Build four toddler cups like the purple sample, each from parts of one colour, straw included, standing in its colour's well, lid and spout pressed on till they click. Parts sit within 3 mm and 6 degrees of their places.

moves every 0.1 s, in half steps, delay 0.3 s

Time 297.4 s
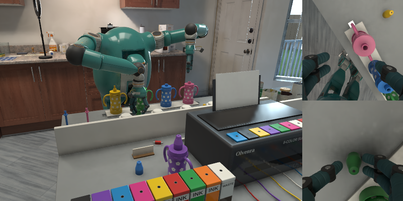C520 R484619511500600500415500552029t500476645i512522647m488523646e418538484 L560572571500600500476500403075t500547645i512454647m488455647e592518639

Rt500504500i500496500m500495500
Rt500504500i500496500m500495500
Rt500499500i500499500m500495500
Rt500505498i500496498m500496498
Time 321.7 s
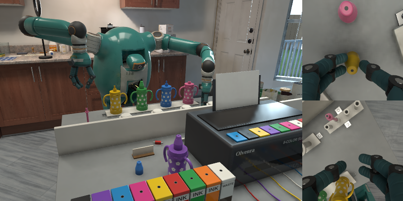C520 R424570475500600500402500522019t500481645i512518646m488517646e358508511 L579619533500600500481500402019t500519646i512484647m488482647e588547606

Lt500489496i500509497m500509497
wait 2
L485478497
L466456497
L440448496
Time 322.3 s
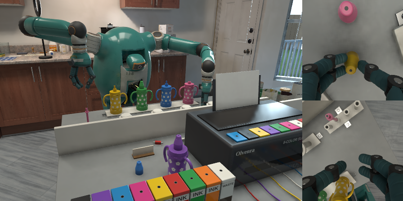C520 R424570475500600500402500522019t500481645i512518646m488517646e358508511 L579619533500600500481500402015t500516645i512484646m488484646e588547606

L415452494
L402454493e490480467
L402452493
L403452494
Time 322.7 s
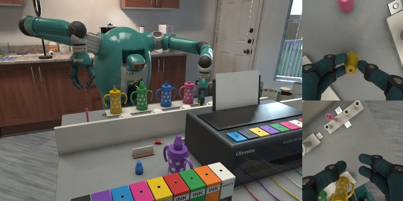C520 R424570475500600500402500522019t500481645i512518646m488517646e358508511 L572611533500600500481500402015t500516645i512484646m488484646e588544605

L402454493
L402454493
L403452494
L403452494
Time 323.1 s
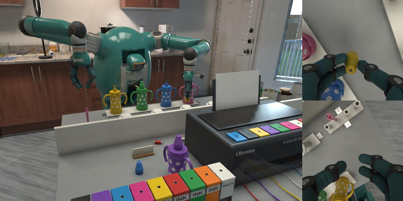C520 R424570475500600500402500522019t500481645i512518646m488517646e358508511 L550601531500600500481500402015t500516645i512484646m488484646e586540597

L402454493
L402454493503500499500t500490496i500510496
L402452493
L402452493
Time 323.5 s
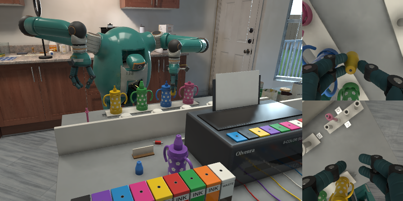C520 R424570475500600500402500522019t500481645i512518646m488517646e358508511 L529591530500600500481500402015t500516645i512484646m488484646e579536585

L403452494
L403454494
L402454493e428460450
L401452494e423438456
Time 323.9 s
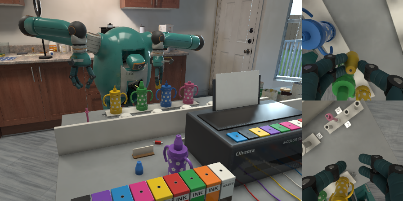C520 R424570475500600500402500522019t500481645i512518646m488517646e358508511 L507580528501600501481501402015t500516645i512484646m488484646e567531571

L402452493e421438464
L403454494500500500500
L402456495
L399462493
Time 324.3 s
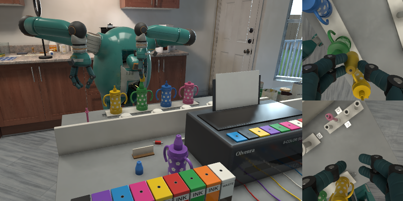C520 R424570475500600500402500522019t500481645i512518646m488517646e358508511 L486570527501600501481501402015t500516645i512484646m488484646e552521560

L402476493
L418520494
L440562496
L469572496t500490497
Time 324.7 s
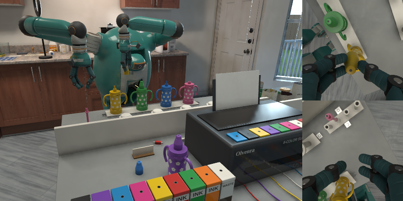C520 R424570475500600500402500522019t500481645i512518646m488517646e358508511 L464560526502600501481501402015t500516645i512484646m488484646e532512554

L491560499
L500534500
L502512501
Lm500509497
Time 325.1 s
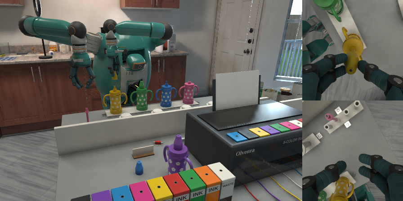C520 R424570475500600500402500522019t500481645i512518646m488517646e358508511 L451570525502600501481501402015t500516645i512484646m488484646e520516551

L500500500
L500502500
L498512499
L496522499
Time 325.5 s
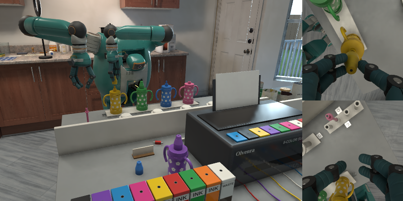C520 R424570475500600500402500522019t500481645i512518646m488517646e358508511 L451574525501600501481501402015t500516646i512484646m488484646e520519550

L496526499
L500528500
L501528498
L500526500
